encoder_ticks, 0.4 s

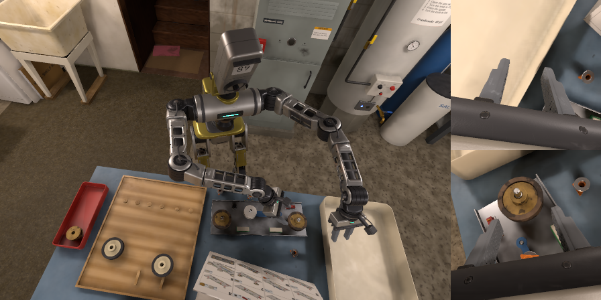R joints 96 9 -98 78 -94 41 16, 548 136 103, 37 60 -71, 85 -53 0, 64. L joints 105 30 -110 47 -78 65 12, 681 298 126, 42 -3 -91, -6 -100 0, 42. Torso joints 355. Base. Camera 776 -221 1014, -53 17 -83, 23 97 5
3138,2147,937,2933,979,2512,2227,64,3238,2393,801,2580,1165,2792,2187,42,355,0,0,2048

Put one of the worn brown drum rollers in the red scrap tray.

3086,2000,957,2717,1016,2509,2122,64,3238,2393,801,2580,1166,2792,2187,42,355,0,0,2048
